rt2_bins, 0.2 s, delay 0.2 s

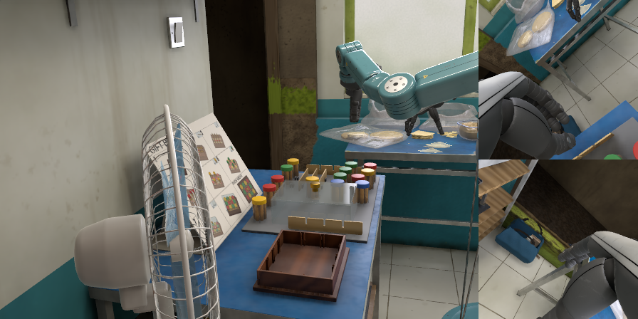R 316 -332 869, -6 0 -100, 100 0 -6, 96, tips 15 -12 123, 21 106 124, 4 106 125. L 514 7 988, -1 18 -98, -13 97 18, 14, tips 15 -32 124, 21 -61 125, 4 -61 125. Base. Camera 222 1514 1300, 41 -87 -28, -91 -41 -6

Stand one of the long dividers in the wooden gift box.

0 128 128 128 128 128 128 0 128 128 128 128 128 128 128 128 128 128 128 92 128 128 125 218 128 128 128 128 128 128 128 128 128 128 128 128
